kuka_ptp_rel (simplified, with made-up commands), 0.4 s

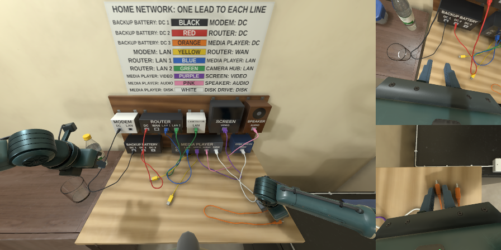R joints 41 56 -76 113 33 -97 136, 366 -342 15, 12 -49 -86, -97 -24 0, 21. L joints 110 82 -115 133 64 -67 57, 416 318 219, 49 0 -87, 2 -100 0, 30. Torso joints 494. Base. Head 0 34. Camera 117 0 591, 83 0 -56, 0 -100 0

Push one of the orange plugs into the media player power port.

R: PTP_REL {A1 -0.06, A2 0.00, A3 -0.01, A4 -0.16, A5 0.01, A6 0.20, A7 -0.09}
R: GRIP(0.0)
L: PTP_REL {A1 0.01, A2 -0.08, A3 0.03, A4 -0.05, A5 0.05, A6 -0.03, A7 0.01}
